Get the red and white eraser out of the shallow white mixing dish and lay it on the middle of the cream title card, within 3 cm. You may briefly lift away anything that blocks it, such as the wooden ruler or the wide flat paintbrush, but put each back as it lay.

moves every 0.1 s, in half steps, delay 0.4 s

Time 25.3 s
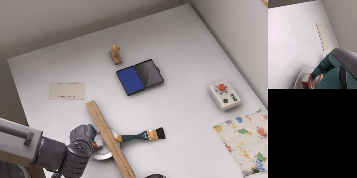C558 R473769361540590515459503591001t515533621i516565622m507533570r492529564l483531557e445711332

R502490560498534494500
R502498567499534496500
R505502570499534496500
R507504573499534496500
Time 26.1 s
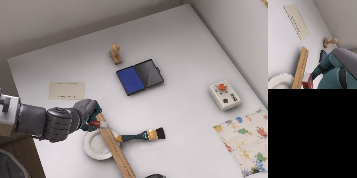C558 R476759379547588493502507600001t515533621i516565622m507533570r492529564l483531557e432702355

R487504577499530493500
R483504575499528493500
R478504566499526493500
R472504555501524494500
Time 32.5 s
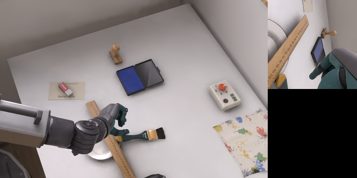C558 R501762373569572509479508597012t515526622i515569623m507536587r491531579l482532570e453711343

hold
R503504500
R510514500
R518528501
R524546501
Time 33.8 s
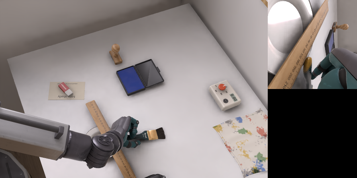C558 R509776372569571509479508597012t515526622i515569623m507536587r491531578l482532570e461724342

Ri500495499
Rt500504500i500499500
Rt500504500
Rt500504500
Rt500504500
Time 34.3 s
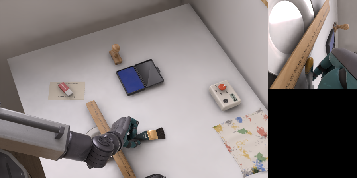C558 R509776372569571509479509597006t515529622i516564622m507536587r491531578l482532570e461724342

Rt500504500i500499500
Rt500504500
Rt500504500
Rt500499500i501497499
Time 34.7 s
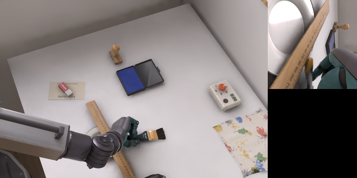C558 R509776372569571509479509597002t515533622i515565622m507536587r491531578l482532570e461724342

Rt501503498i501495499m500500499r500500499
Rt501509496i501490498m500499496r500499496l501500497
Rt502515494i502487497m500498496l501499496
Ri502487497m500498496r500499496l502499496
Rm500498496r500499496l502499496
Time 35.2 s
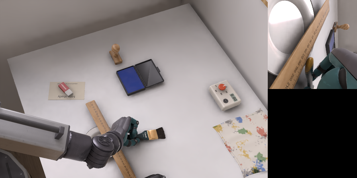C558 R509776372569571509479509597000t515535622i516564622m507536587r491531578l482532570e461724342

Rm500498496r500499496l502500496
Rm500499496r500499496l501499496
Rm500499496r500499496l501499496
R500498500m500499496r500499496l500500497
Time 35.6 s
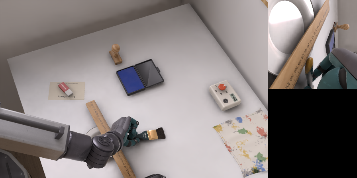C558 R509776372569571509479509597000t515536621i516562622m507534582r492530575l483531566e461724342

R500484500499502498500m500499496r500499496
R501470502499506498500m500499496r500499496l500500498
R496456501498512501500m500500496r500500496l500500498
R488448502498520501500
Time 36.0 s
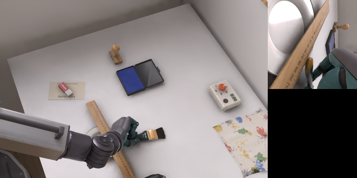C558 R509776372569571509479509597000t515536621i516562622m507533577r492529571l484530561e461723342

R480456501498528501500
R472474500500534503500m500501498r500500497l500501500
R469486499499534506500
R470490498499534508500
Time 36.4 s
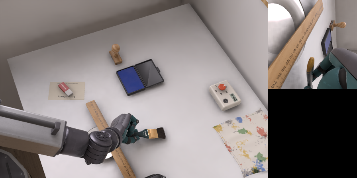C558 R508768371570572503485510598000t515537621i516563622m507532573r492528567l483530558e456715344

R472492500501534507500
R472492500501534504500
R472494500500534503500
R472496500501534502500
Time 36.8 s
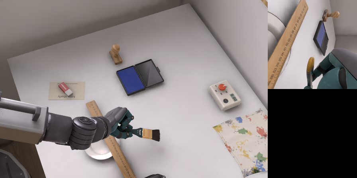C558 R502763371566574486509510599000t515537621i516563622m507533571r492528565l483531557e445710350

R472496500500534500500
R474498500499532498500
R476500502499530496500
R477502500499528496500
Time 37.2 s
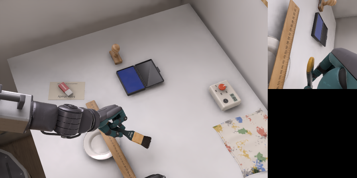C558 R495761370557576470534511593000t515537621i516563622m507533570r492528565l483531557e436707356

R480502501498526497500
R481504502496524495500
R482504499495524494500
R480506498492526493500
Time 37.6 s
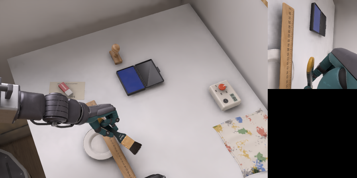C558 R489761369550575457556510583000t515537621i516563622m507533570r492528565l483531557e428707363

R477508500490528490500
R474510500486530488500
R472508500486534488500
R470508498487534490500
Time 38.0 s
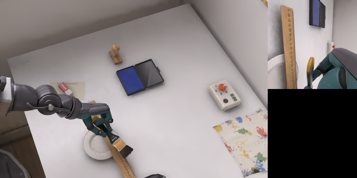C558 R484762368544572446570510571000t515537621i516563622m507533570r492528565l483531557e423709370

R476506499488528492500
R483506498489520493500
R492504499
R500502500498504501500
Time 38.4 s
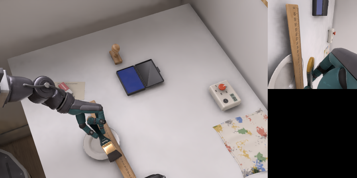C558 R477763368535563430585509552000t515537621i516563622m507533570r492528565l483531557e418714379

R502500499t502512496m500500499r500501498
hold
R502502499
R503510500
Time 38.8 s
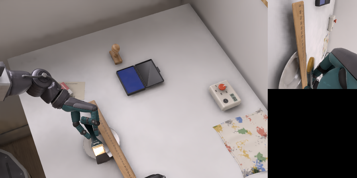C558 R474764367529557423591508541000t515537621i516563622m507533570r492528565l483531557e417716383

R503522500
R504534502
R506540501500498500500
R504532499
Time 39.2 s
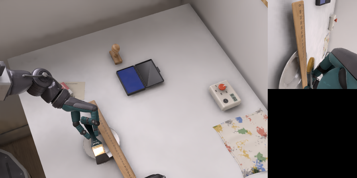C558 R474764367528557423591509540000t515537621i516563622m507533570r492529564l483531557e417717384

R503520500t502509497i501490498
R500510500t500503499i500497499r500500499
Rt500499500i500501500r500500499l500500499
Rr499500500l500500499
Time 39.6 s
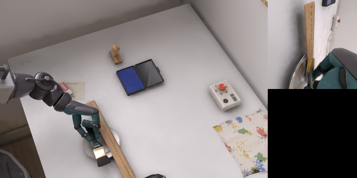C558 R474771367529557423591509541000t516537621i516563622m507533570r492529564l483531557e418723384

R503500500t500499500r499500500l500500501
Rt500499500i500501500r500500501l500500501
Rt500497500i500503500r501500500
Rt500492500i500506500m500500504r500500503l500500502
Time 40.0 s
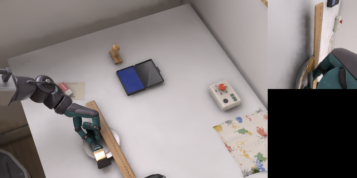C558 R474773367529557423591509541000t516535622i516564622m507533570r492529564l483531556e418724384

Rm500501505l501499506
Ri499503500m500502511r499501509l500500510
Rm500501506l500500506
Ri499499500m500500508r499502505l500502508
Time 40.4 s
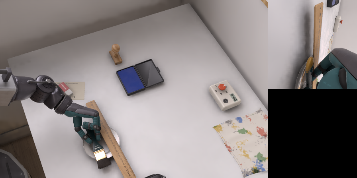C558 R474773367529557423591509541001t515533622i516566622m507533570r492529565l482531557e418724384

Rt500499500m500501506r500501503
Rr500501503l500501505
Rr500500502
R502498499m499501502r500500502
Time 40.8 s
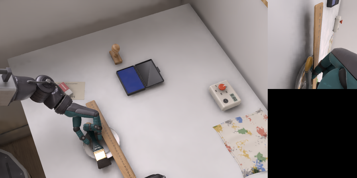C558 R474773367529557423591509541010t515527622i515570622m507534579r492530573l482531565e418724384

R502486499m499501502r500500501
R501468502t500498500i500502500l500501501
R500446510m500501501
R499428524t500496500i500504500
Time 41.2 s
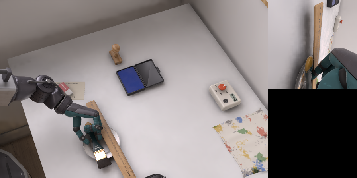C558 R474773367529557423591509541011t515526622i515569622m507535585r491531577l482532569e418724384

R498420545t500495500i500505500
R497422561i500504500
R497430564t500494500i500505500
R496436559t500497500i500503500
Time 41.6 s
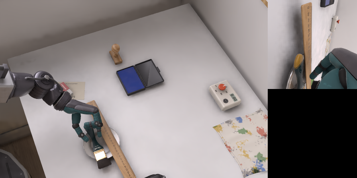C558 R474764369529557423591509541014t515525622i515571622m506536587r491531578l482532570e417715385

R496452544t500495500i500505500
R500472526
R502486512
R502496503
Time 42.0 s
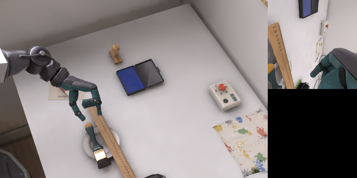C558 R473747382529557423591509541022t515519622i515576623m506536587r491531578l482533570e415702396

hold
hold
hold
hold
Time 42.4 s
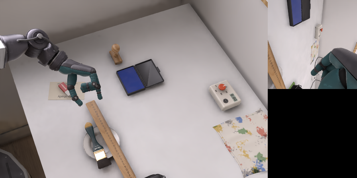C558 R473742387529557423591509541028t515515622i515580623m506536587r491531578l482533570e415698399

hold
hold
hold
hold
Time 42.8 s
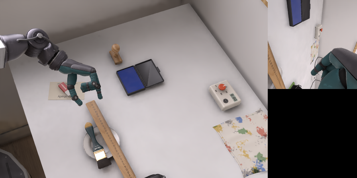C558 R473742387529557423591509541028t515515622i515580623m506536587r491531578l482533570e415699399

hold
hold
hold
hold
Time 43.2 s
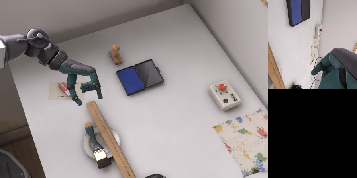C558 R473742387529557423591509541028t515515622i515580623m506536587r491531578l482533570e415699399

done
